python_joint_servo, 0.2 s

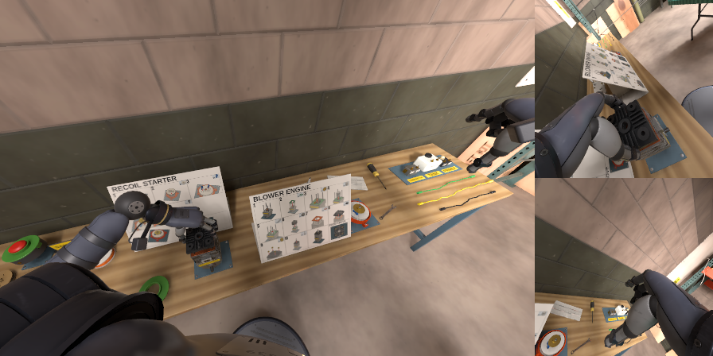R joints 73 73 -45 128 51 -73 52, 538 -300 1414, 50 0 -87, 87 0 50, 70, tips 15 -13 123, 15 101 125, 6 43 74, -10 40 66, -22 39 59. L joints -29 48 21 125 80 -73 -44, 324 315 1060, -3 -4 -100, -56 83 -1, 82, tips 15 1 125, 24 -96 125, 6 -96 125, -10 -43 56, -22 -42 51. Torso joints 914. Base. Camera 128 22 1626, 66 19 -72, 27 -96 0
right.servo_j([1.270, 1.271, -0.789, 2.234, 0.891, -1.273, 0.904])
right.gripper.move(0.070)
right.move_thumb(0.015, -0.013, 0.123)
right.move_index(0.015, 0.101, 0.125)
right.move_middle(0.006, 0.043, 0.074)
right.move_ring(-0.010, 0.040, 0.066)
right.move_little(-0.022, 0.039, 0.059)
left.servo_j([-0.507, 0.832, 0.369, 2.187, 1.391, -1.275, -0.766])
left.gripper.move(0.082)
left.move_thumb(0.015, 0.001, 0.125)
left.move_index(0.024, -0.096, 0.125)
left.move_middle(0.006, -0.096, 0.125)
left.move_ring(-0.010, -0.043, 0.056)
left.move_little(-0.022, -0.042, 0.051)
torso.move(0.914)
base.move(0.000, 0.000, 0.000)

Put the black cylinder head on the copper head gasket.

right.servo_j([1.270, 1.272, -0.788, 2.234, 0.892, -1.272, 0.904])
right.move_index(0.015, 0.105, 0.123)
right.move_ring(-0.010, 0.040, 0.065)
left.servo_j([-0.509, 0.828, 0.363, 2.182, 1.386, -1.269, -0.773])
left.gripper.move(0.067)
left.move_thumb(0.016, -0.037, 0.122)
left.move_index(0.023, -0.075, 0.126)
left.move_middle(0.006, -0.077, 0.124)
left.move_little(-0.021, -0.041, 0.052)
